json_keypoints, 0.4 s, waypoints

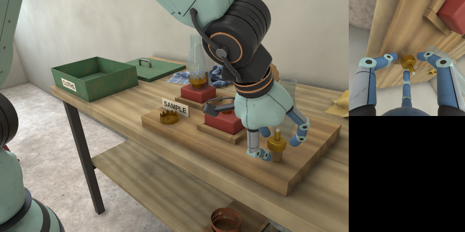R 435 -254 81, 44 0 -90, 89 14 44, 49, tips 0 -32 146, 28 17 147, -29 16 147. Base. Camera 47 -516 370, 48 76 -44, 82 -56 -8
{"arm": {"points": [381.4, -253.9, 188.8, 403.9, -259.1, 66.0, 465.3, -249.1, 96.4], "thumb": [0.0, -31.8, 146.5], "index": [28.4, 16.8, 147.0], "middle": [-29.0, 15.9, 146.7]}, "base": [0.0, 0.0, 0.000]}

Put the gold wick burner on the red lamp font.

{"arm": {"points": [443.0, -254.1, 204.5, 410.2, -262.9, 84.5, 476.3, -245.6, 84.6], "thumb": [0.0, -31.7, 146.4], "index": [28.0, 16.0, 147.0], "middle": [-28.8, 15.8, 146.8]}, "base": [0.0, -0.2, 0.000]}
